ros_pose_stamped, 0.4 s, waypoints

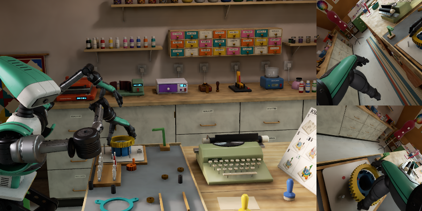R 477 144 96, 4 2 -100, 80 60 4, 96, tips 15 -19 119, 21 113 120, 4 113 123, -12 109 121, -28 103 103. L 419 431 200, 0 -1 -100, -100 0 0, 96, tips 15 12 123, 21 -106 124, 4 -106 125, -13 -107 122, -28 -104 102. Base. Camera 527 -1713 701, 7 97 -23, 100 -8 -2
right_pose: {position: {x: 0.4772, y: 0.1437, z: 0.0962}, orientation: {x: 0.447, y: 0.894, z: 0.015, w: 0.012}}
right_gripper: {position: 0.0960}
right_thumb: {thumb_x: 0.0146, thumb_y: -0.0192, thumb_z: 0.1192}
right_index: {index_x: 0.0215, index_y: 0.1128, index_z: 0.1203}
right_middle: {middle_x: 0.0042, middle_y: 0.1127, middle_z: 0.1226}
right_ring: {ring_x: -0.0121, ring_y: 0.1092, ring_z: 0.1205}
right_little: {little_x: -0.0281, little_y: 0.1035, little_z: 0.1028}
left_pose: {position: {x: 0.4186, y: 0.4306, z: 0.2001}, orientation: {x: 0.707, y: -0.707, z: 0.002, w: 0.004}}
left_gripper: {position: 0.0960}
left_thumb: {thumb_x: 0.0151, thumb_y: 0.0120, thumb_z: 0.1231}
left_index: {index_x: 0.0211, index_y: -0.1057, index_z: 0.1242}
left_middle: {middle_x: 0.0040, middle_y: -0.1062, middle_z: 0.1253}
left_ring: {ring_x: -0.0125, ring_y: -0.1069, ring_z: 0.1216}
left_little: {little_x: -0.0281, little_y: -0.1044, little_z: 0.1022}
base: {forward: 0.0000, left: 0.0000, turn_left: 0.000}

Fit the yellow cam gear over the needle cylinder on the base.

right_pose: {position: {x: 0.4761, y: 0.1443, z: 0.0947}, orientation: {x: 0.447, y: 0.894, z: 0.016, w: 0.011}}
right_thumb: {thumb_x: 0.0136, thumb_y: -0.0122, thumb_z: 0.1212}
right_index: {index_x: 0.0195, index_y: 0.1028, index_z: 0.1242}
right_middle: {middle_x: 0.0038, middle_y: 0.1067, middle_z: 0.1236}
right_ring: {ring_x: -0.0121, ring_y: 0.1058, ring_z: 0.1215}
right_little: {little_x: -0.0280, little_y: 0.1033, little_z: 0.1029}
left_pose: {position: {x: 0.4181, y: 0.4307, z: 0.2002}, orientation: {x: 0.707, y: -0.707, z: 0.003, w: 0.004}}
base: {forward: -0.0001, left: 0.0001, turn_left: 0.000}
